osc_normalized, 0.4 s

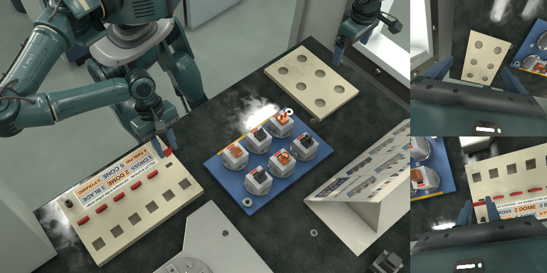R 394 -247 111, 37 -5 -93, -13 -99 0, 31. L 562 302 184, 0 0 -100, -8 -100 0, 110. Base. Camera 887 -568 1085, -39 36 -85, 71 71 -2

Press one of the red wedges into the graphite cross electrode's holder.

[0.257, 0.339, 0.272, 0.000, 0.000, 0.000, 0.99, 0.000, 0.000, 0.000, 0.000, 0.000, 0.000, -1.00, 0.000, 0.000, 0.000]
